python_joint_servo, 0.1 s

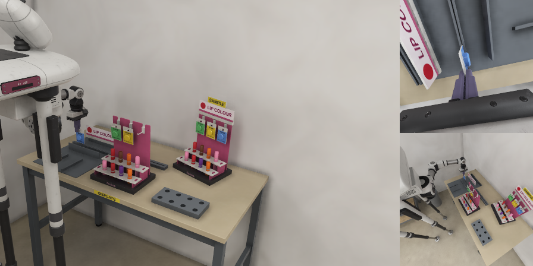R joints -73 87 95 80 92 85 82, 738 321 96, -1 0 -100, -100 0 1, 1. Torso joints 674. Base. Camera -721 -1113 948, 84 38 -39, 44 -89 8
arm.servo_j([-1.273, 1.524, 1.650, 1.405, 1.606, 1.492, 1.438])
arm.gripper.move(0.001)
torso.move(0.674)
base.move(0.000, 0.000, 0.000)

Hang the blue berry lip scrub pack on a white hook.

arm.servo_j([-1.304, 1.567, 1.619, 1.507, 1.574, 1.528, 1.370])
arm.gripper.move(0.000)
